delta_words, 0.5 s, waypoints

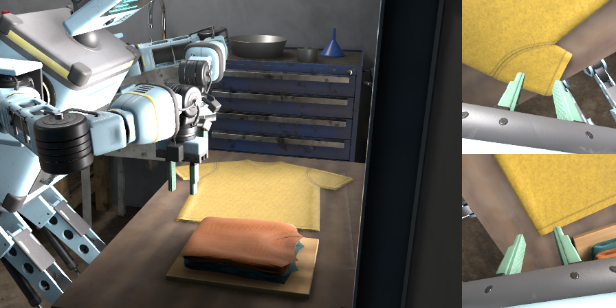R -107 501 1220, 0 100 0, 93 0 -38, 44. L -96 496 1506, 0 100 0, -86 0 -50, 44. Base. Camera 575, 0 32 95, 100 -1 0

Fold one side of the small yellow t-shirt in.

R right 7 down 32 near 5 ccw 13 close 3 L left 13 down 38 near 7 cw 6 close 3
